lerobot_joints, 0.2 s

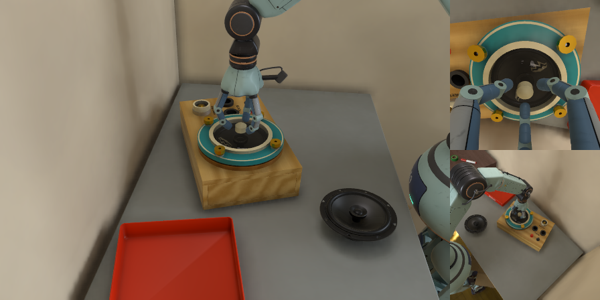R joints -8 32 94 -1 50 -76, 527 69 153, 0 0 -100, 11 99 0, 44, tips 0 -30 146, 26 15 146, -26 15 146. Torso joints 318. Base. Camera 318 918 688, 23 -78 -58, -96 -28 1
{"j1.pos": -7.5, "j2.pos": 31.7, "j3.pos": 93.9, "j4.pos": -0.8, "j5.pos": 50.3, "j6.pos": -75.8, "grip.pos": 31, "thumb_x.pos": 0.0, "thumb_y.pos": -29.9, "thumb_z.pos": 146.4, "index_x.pos": 25.8, "index_y.pos": 14.7, "index_z.pos": 146.2, "middle_x.pos": -25.8, "middle_y.pos": 14.7, "middle_z.pos": 146.2, "t1.pos": 317.8, "forward.pos": 0.0, "left.pos": 0.0, "turn_left.pos": 0.0}

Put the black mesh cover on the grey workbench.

{"j1.pos": -7.5, "j2.pos": 31.8, "j3.pos": 94.0, "j4.pos": -0.8, "j5.pos": 50.2, "j6.pos": -75.9, "grip.pos": 31, "thumb_x.pos": 0.0, "thumb_y.pos": -29.9, "thumb_z.pos": 146.2, "index_x.pos": 25.6, "index_y.pos": 14.8, "index_z.pos": 146.2, "middle_x.pos": -25.6, "middle_y.pos": 14.8, "middle_z.pos": 146.2, "t1.pos": 317.9, "forward.pos": 0.0, "left.pos": -0.1, "turn_left.pos": 0.0}
